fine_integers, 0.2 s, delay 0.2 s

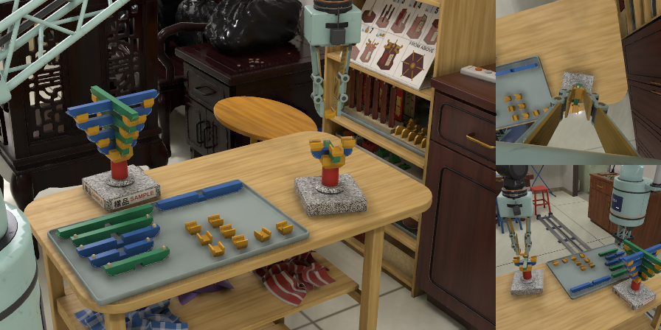R 991 412 243, 0 0 -100, 93 -36 0, 27. Base. Camera -79 -1015 923, 46 78 -43, 86 -51 -1
99072,41227,24256,25920,17694,-18,2733,0,0,0

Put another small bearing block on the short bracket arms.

99053,41218,19884,25924,17697,-24,44,0,0,-1
